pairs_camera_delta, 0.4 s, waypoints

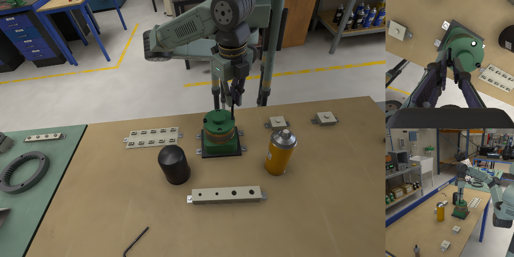R 117 -86 576, 15 64 75, -87 44 -21, 10. Base. Camera 600, -15 -65 -75

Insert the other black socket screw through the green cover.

position x=+2 y=+7 z=+8 grip=-10 | base forward=+0 left=+0 turn_left=+0.0
